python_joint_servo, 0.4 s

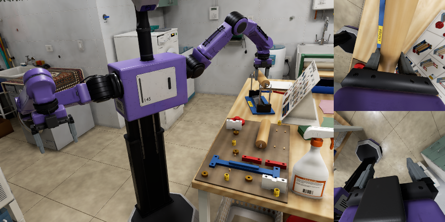R joints 115 118 96 132 -5 -164 91, 259 -459 270, 0 0 -100, 0 -100 0, 94. L joints 154 37 -87 85 47 -70 -122, 110 741 192, -1 -1 -100, 63 78 -1, 49. Torso joints 804. Base. Camera 1032 -463 661, -80 44 -42, 52 85 -9
right.servo_j([2.003, 2.055, 1.667, 2.309, -0.094, -2.856, 1.581])
right.gripper.move(0.094)
left.servo_j([2.692, 0.654, -1.518, 1.490, 0.820, -1.227, -2.129])
left.gripper.move(0.049)
torso.move(0.804)
base.move(0.000, 0.000, 0.000)

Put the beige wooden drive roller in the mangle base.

right.servo_j([2.006, 2.059, 1.664, 2.309, -0.095, -2.857, 1.578])
left.servo_j([2.639, 0.813, -1.427, 1.487, 0.796, -1.016, -2.227])
left.gripper.move(0.040)
